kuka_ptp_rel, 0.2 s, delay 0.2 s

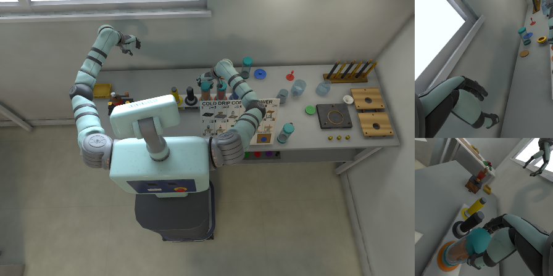R joints 50 40 -43 72 106 -75 -25, 543 -163 184, -1 -1 -100, 33 94 -1, 53, tips 12 8 105, 18 73 106, 3 73 105. L joints 71 42 -42 61 96 -80 15, 651 194 359, 0 0 -100, -83 56 0, 40, tips 13 -13 105, 18 -66 105, 4 -65 105. Torso joints 351. Base. Camera -308 -159 1419, 40 0 -92, -3 -100 -1

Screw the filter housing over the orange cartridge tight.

R: PTP_REL {A1 -1.36, A2 -0.64, A3 -1.12, A4 6.94, A5 -19.11, A6 -5.12, A7 34.90}
R: GRIP(37.8)
L: PTP_REL {A1 -0.02, A2 0.05, A3 0.00, A4 0.12, A5 0.00, A6 -0.02, A7 0.08}
L: GRIP(40.2)
